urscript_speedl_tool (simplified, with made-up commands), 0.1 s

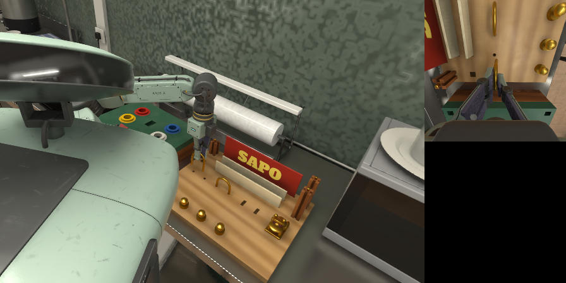R 19 590 724, 0 100 0, -61 0 -79, 6. Base. Camera 704, 6 59 80, 99 -11 0

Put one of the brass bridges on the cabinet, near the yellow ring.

speedl(in_tool([-0.173, 0.042, -0.150, 0.00, 0.00, 0.00]), a=5)
rq_move(254)
set_base([0.000, 0.000, 0.00])
